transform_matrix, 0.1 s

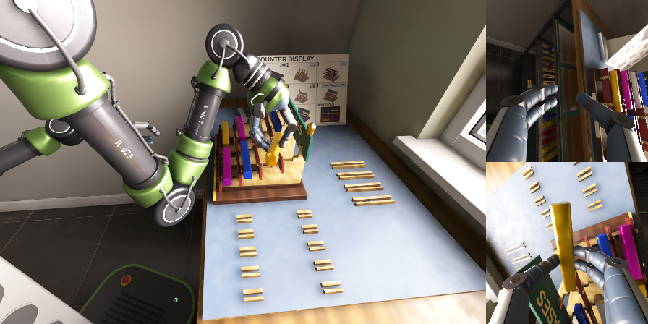R 344 -463 214, -4 -23 -97, -10 97 -23, 18, tips 0 -18 145, 12 17 147, -12 18 146. L 417 -23 94, 68 -39 -62, 17 -74 65, 28, tips 0 23 146, 12 -22 147, -12 -22 146. Base. Camera -107 -528 523, 73 24 -64, 31 -95 1
right matrix: -0.994 -0.102 -0.040 0.344 -0.090 0.969 -0.231 -0.463 0.063 -0.226 -0.972 0.214; gripper: 0.018; thumb: 0.000 -0.018 0.145; index: 0.012 0.017 0.147; middle: -0.012 0.018 0.146
left matrix: 0.717 0.167 0.677 0.417 0.545 -0.740 -0.394 -0.023 0.435 0.651 -0.622 0.094; gripper: 0.028; thumb: 0.000 0.023 0.146; index: 0.012 -0.022 0.147; middle: -0.012 -0.022 0.146
base: 0.000 0.000 0.000

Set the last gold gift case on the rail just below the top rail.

right matrix: -0.960 -0.261 0.098 0.383 -0.274 0.948 -0.162 -0.441 -0.050 -0.183 -0.982 0.199; gripper: 0.004; thumb: 0.000 -0.008 0.141; index: 0.012 0.007 0.143; middle: -0.012 0.009 0.143
